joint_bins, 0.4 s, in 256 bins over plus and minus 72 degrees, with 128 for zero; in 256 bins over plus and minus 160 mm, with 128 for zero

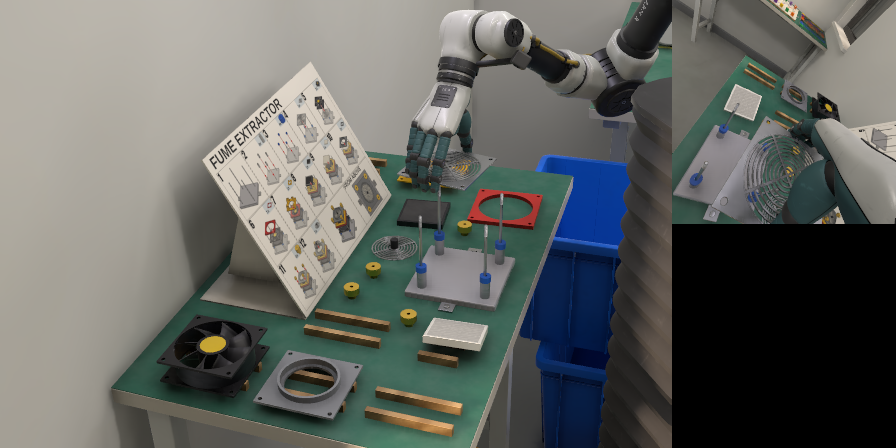R joints 1 27 128 48 -89 -18, 394 -226 178, -1 3 -100, 73 68 1, 96, tips 15 -20 119, 21 113 120, 4 112 122, -12 111 119, -28 105 102. Torso joints 438. Base. Camera 897 1071 893, -20 -84 -50, -96 26 -6

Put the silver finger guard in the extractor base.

132 102 122 116 113 104 255 128 128 128 128 128 128 128 128 128 128 128 128 128 128 128 128 128 128 128
